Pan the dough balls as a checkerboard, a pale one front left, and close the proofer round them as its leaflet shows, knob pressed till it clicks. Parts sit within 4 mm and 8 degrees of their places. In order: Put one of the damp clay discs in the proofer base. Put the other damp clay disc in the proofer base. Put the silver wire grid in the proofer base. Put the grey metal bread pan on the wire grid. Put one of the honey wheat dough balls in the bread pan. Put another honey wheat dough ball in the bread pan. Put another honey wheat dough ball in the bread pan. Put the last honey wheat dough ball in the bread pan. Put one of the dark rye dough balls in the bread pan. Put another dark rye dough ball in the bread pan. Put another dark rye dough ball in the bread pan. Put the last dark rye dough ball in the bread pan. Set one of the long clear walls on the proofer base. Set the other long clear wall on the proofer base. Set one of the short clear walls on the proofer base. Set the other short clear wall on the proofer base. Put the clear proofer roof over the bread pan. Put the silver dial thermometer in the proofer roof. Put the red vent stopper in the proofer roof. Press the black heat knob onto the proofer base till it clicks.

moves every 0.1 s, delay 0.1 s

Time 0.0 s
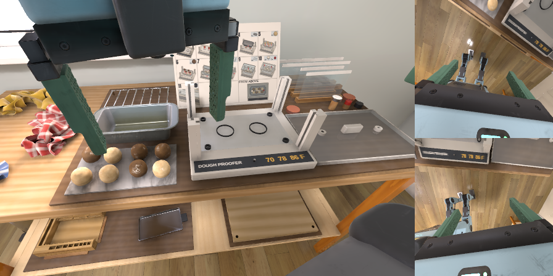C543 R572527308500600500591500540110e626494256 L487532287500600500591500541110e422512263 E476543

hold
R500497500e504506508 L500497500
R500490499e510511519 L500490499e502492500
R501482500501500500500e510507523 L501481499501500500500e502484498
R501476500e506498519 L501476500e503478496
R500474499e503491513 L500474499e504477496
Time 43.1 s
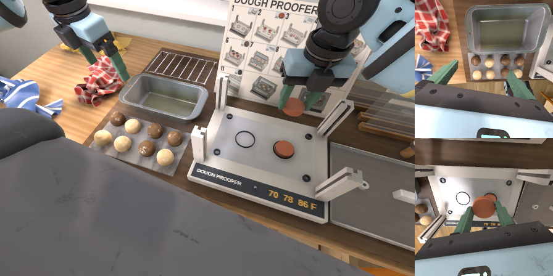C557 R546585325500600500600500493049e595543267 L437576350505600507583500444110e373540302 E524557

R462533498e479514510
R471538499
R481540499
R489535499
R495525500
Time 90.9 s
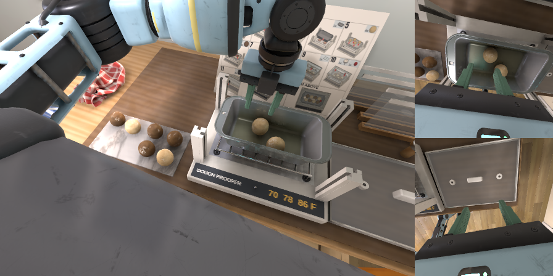C557 R625577265502600508597500476066e634541187 L529586326500600501593500462046e452539329 E524557

L452488488499515501500e455495504
L451495487499515500500e453497501
L450499487499515500500
L451500487499515501500
L450502487499516501500
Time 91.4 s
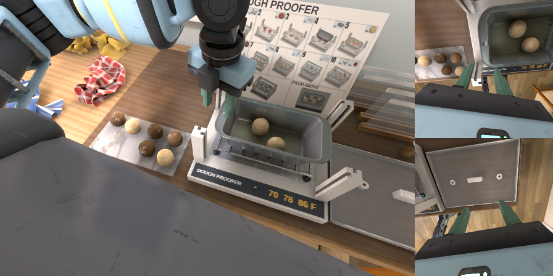C557 R625577265502600508597500476066e634541187 L501579319501600500577500437046e428537330 E524557

L450502488499516500500
L452506488499515500500
L454514488500514501500
L462526490500511501500
L475538493499507501500e472515486
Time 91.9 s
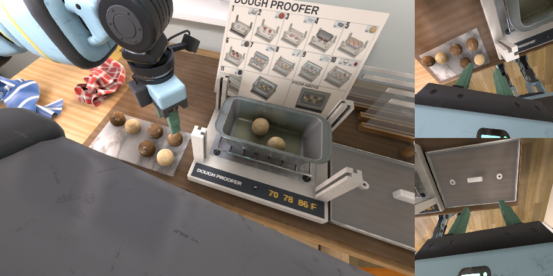C557 R625577265502600508597500476066e634541187 L475584313500600500557500418046e401540323 E524557

L488544496499504500500e484516491
L496543498500502500500
L499535500
L500524500
L500514500
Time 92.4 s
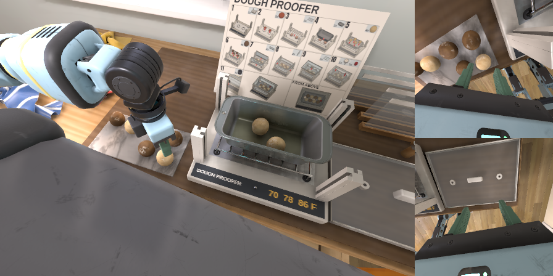C557 R625576265502600508597500476066e634541187 L470605311500600499552500415046e393549319 E524557

L500505500
hold
hold
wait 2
L500504500500500500510
L500508500
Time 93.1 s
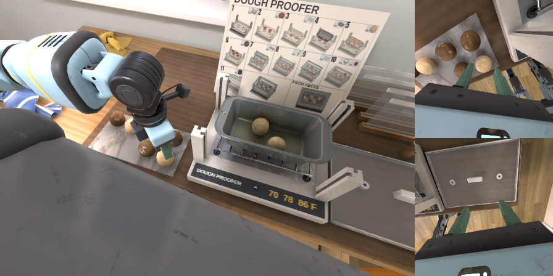C557 R625576265502600508597500476066e634541187 L470607311500600500552500415047e393551318 E524557

L501513500
L501517500501501500500
L500518500
L500516500
L500512500
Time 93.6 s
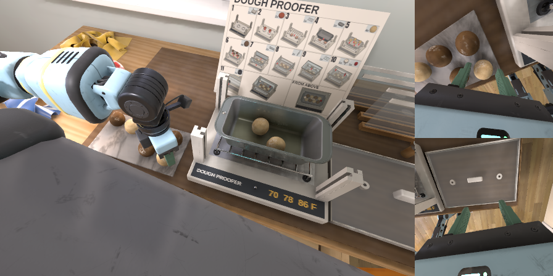C557 R625576265502600508597500476066e634541187 L470615311500600500551500414056e393554318 E524557

L500507500
L500504500
hold
hold
hold
L500499500500500500497
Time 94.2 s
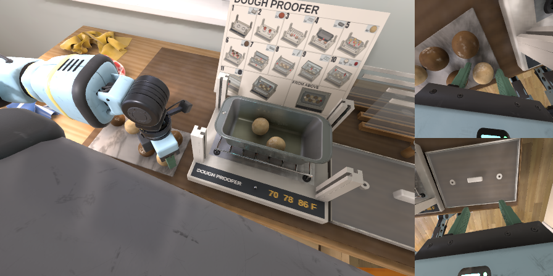C557 R625576265502600508597500476066e634541187 L470619311500600500551500414056e394556318 E524557

hold
L500500500500500500497
hold
L500500500500500500497
hold
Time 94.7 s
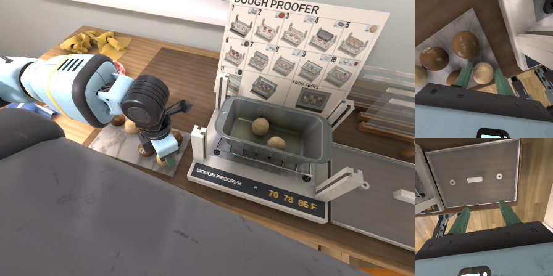C557 R625576265502600508597500476066e634541187 L470619311500600500551500414050e394556318 E524557

L500500500500500500497
hold
hold
L500500500500500500497
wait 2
L500495500500500500497
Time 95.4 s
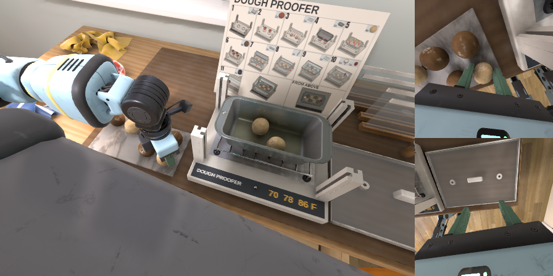C557 R625576265502600508597500476066e634541187 L470619311500600500551500414042e394556318 E524557

L500487500
L500474500e499486502
L500461500500500500497e500479503
L501454500
L503451501
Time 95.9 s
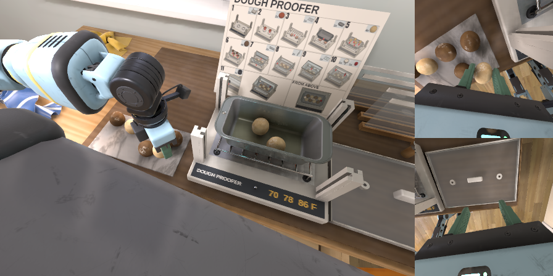C557 R625576265502600508597500476066e634541187 L470605311500600501551501414039e393550318 E524557

L508451502
L516453504500501500497
L526460506499501500496
L536468507499501501508e540482517
L543477508500502500500e546486516
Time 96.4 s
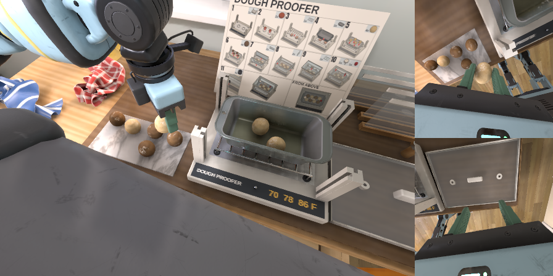C557 R625576265502600508597500476066e634541187 L477582313500600500551500414036e402540323 E524557

L547487509500502500508e549490513
L549496510500502500500
L550502510501503499500
L548510509
L545519509500502499500
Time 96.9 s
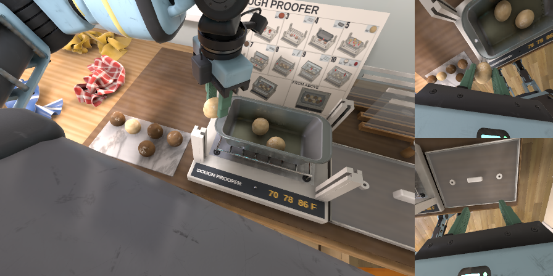C557 R625577265502600508597500476066e634541187 L506576318499600500546500411036e429535330 E524557

L536528508
L524534505
L513533503e510514499
L505525501
L501514500500501500500
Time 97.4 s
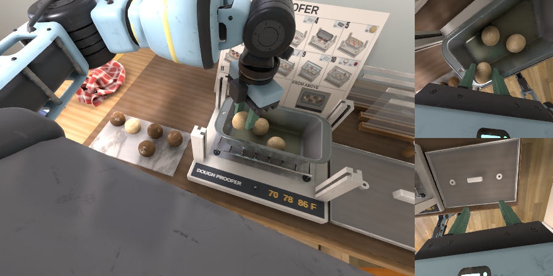C557 R625577265502600508597500476066e634542187 L521591321500600499545500411036e444543330 E524557

L500507500500501500500
hold
hold
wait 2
L500503500
L500508500
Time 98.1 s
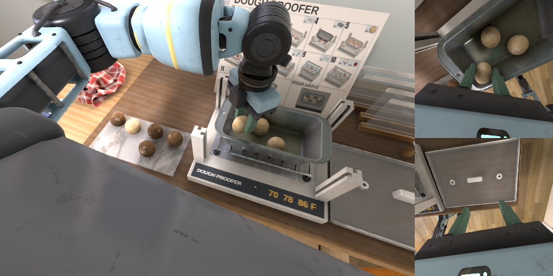C557 R625577265502600508597500476066e634542187 L521594321500600499544500410036e444544330 E524557

L500514500501501500500
L501518500
L500519499
L500518499
L500513500
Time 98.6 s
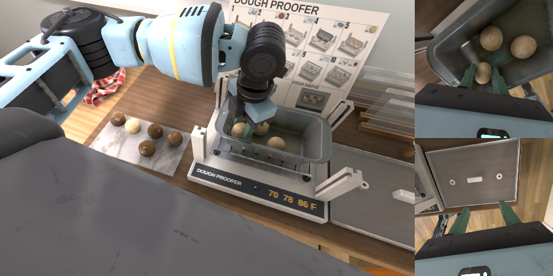C557 R625577265502600508597500476066e634542187 L521602321500600500544500410036e444549330 E524557

L500509500
hold
L500501500
hold
hold
L500500500500500500510
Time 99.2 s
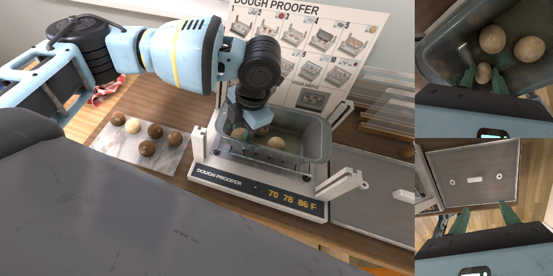C557 R625577265502600508597500476066e634542187 L521606321500600500544500410036e444551330 E524557

hold
hold
hold
L500495500
L500486500
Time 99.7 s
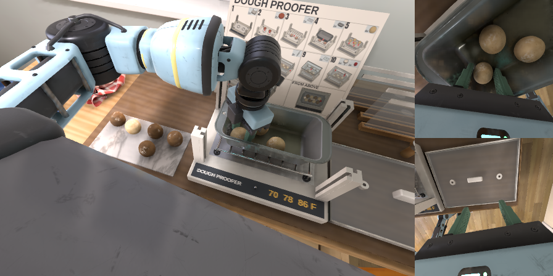C557 R625577265502600508597500476066e634541187 L521606321500600500544500410046e444551330 E524557

L500474500e500484502
L500461500e501477502
L495455502e496476501
L485456504500501500500e487477501
L472467506500503500500
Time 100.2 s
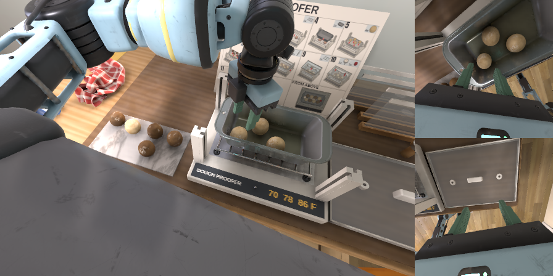C557 R625576265502600508597500476066e634542187 L519587322500600501543501410046e443542330 E524557

L459484508499504500500
L451495509499504500500
L449500509500504501500
L450501510500505501500
L451502510499505500500e450501487
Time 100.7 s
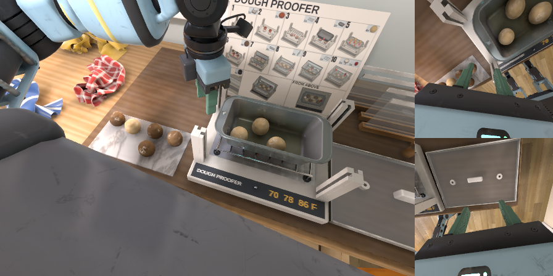C557 R625576265502600508597500476066e634541187 L495580326500600500536500407046e421539329 E524557

L450503510499504500500
L449502510500504500500
L450503509500504501500
L450504509500504501500
L451509509500505500500
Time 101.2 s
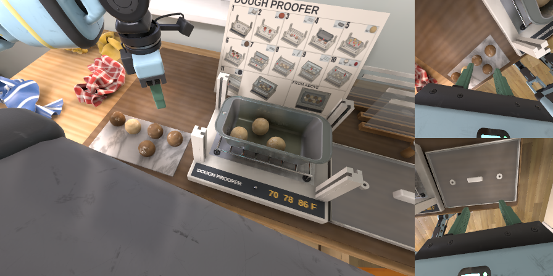C557 R625577265502600508597500476066e634541187 L467582332500600500528500404046e394540320 E524557

L452514510500504500500
L456522509500504501500
L461530507500503501500
L471536505500502500500
L481538504500502500500
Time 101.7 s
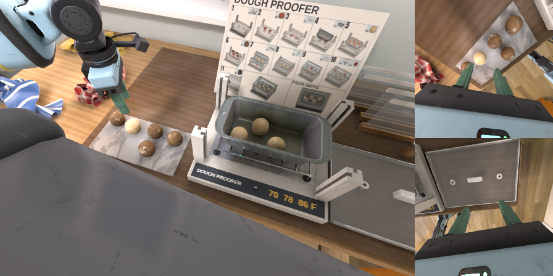C557 R625577265502600508597500476066e634541187 L445592336500600499522499402046e375543304 E524557

L489534502
L496524501
L499514500
L500506500
hold
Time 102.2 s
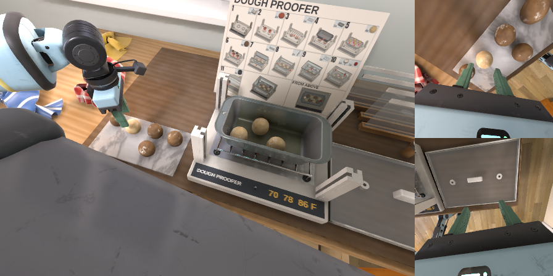C557 R625577265502600508597500476066e634541187 L439608337500600499520499402046e371546300 E524557

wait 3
L501503500500500500510
L501507500501501500500
L500513500
L500517500e502500502
L500517500
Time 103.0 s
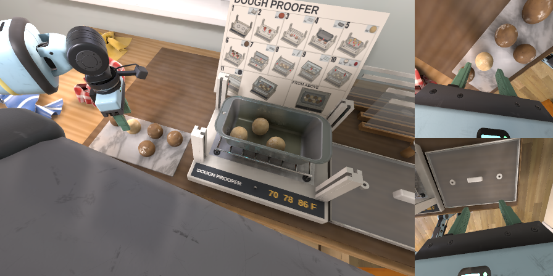C557 R625577265502600508597500476066e634541187 L439610337500600500519500402056e371547300 E524557

L500514500
L500512499
L500508500
hold
L500501500
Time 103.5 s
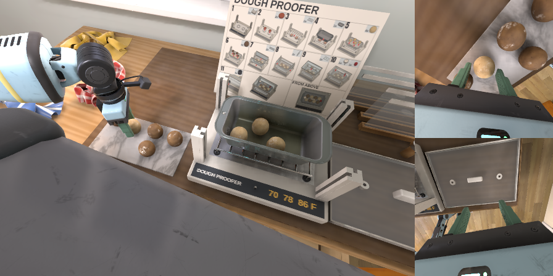C557 R625577265502600508597500476066e634541187 L439618337500600500519500402056e372548301 E524557

hold
hold
L500500500500500500497
L500500500500500500496
hold
L500500500500500500497
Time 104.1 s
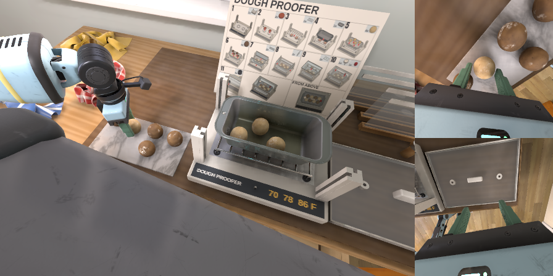C557 R625577265502600508597500476066e634541187 L439619337500600500519500402052e372548301 E524557

hold
L500500500500500500497
hold
L500500500500500500497
hold
hold
